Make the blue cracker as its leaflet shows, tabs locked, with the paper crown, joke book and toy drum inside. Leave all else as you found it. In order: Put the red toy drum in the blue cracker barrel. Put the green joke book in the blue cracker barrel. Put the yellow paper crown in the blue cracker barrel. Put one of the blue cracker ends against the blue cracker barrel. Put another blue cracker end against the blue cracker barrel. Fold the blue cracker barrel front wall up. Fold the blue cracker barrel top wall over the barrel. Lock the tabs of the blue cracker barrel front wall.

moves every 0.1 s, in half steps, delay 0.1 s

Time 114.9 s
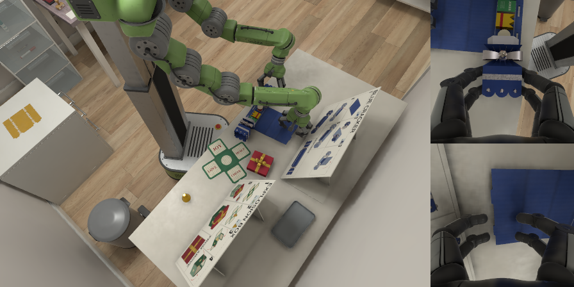C563 R561791409492600505417491555043t518470630i518530631m482529631r482471631e490715413 L539786458479590461414502551052t518534646i518466646m482466646r482534645e480722507

R498500500500500500500
R498502500
R494508501500502500500
R492516501500504500500
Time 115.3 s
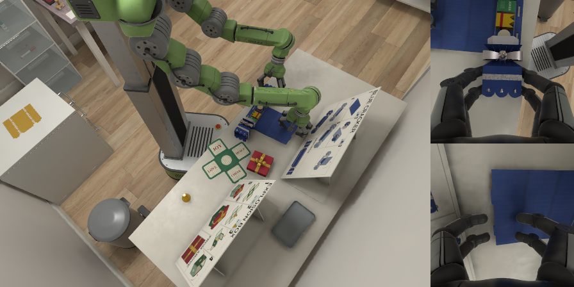C563 R561791409492600505417491555043t518470630i518530631m482529631r482471631e490716413 L539786458479590461414502551052t518534646i518466646m482466646r482534645e480722507

R492520501
R494516501
R494508503
R491504507m500501500
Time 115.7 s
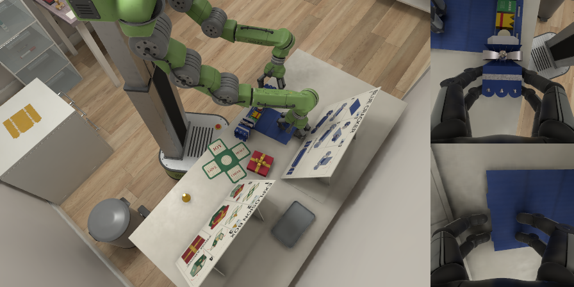C563 R560795409492600505418491556043t518470630i518530631m482529631r482471631e490716413 L539786458479590461414502551052t518534646i518466646m482466646r482534645e480722507

R487502508
R487502508
R489502507
R489504507
